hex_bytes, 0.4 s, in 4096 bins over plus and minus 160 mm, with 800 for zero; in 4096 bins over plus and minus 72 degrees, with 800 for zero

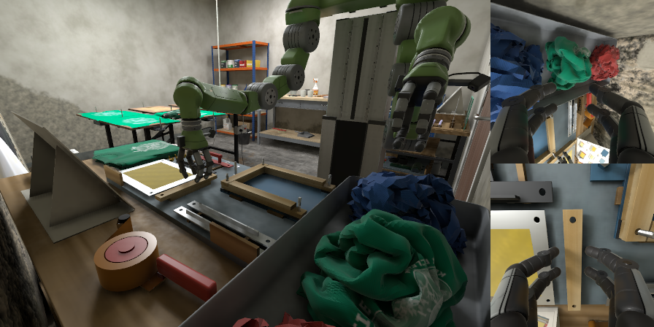R -163 292 716, 0 100 0, 77 0 -63, 39, tips 18 -27 147, 18 28 147, -18 28 146, -18 -27 147. L 305 102 438, -42 76 -49, -50 -65 -58, 49, tips 18 33 146, 18 -32 146, -18 -32 146, -18 33 146. Base. Camera 356, 0 33 94, 100 1 0

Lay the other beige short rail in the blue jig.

80D81A8FB80080280ECF98008448028007818048007777F78008477FD8008008008008008009C0800800800800800800800800800800800800800800800
